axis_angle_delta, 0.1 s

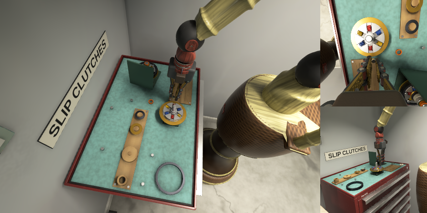R 482 143 79, 1 0 -100, 99 17 1, 11. Camera 452 542 609, 11 -51 -85, -94 -33 8

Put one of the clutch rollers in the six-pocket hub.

position: -0.8 1.0 -0.3; rotation: 0.77 0.62 -0.17 0.6; gripper: 0.7
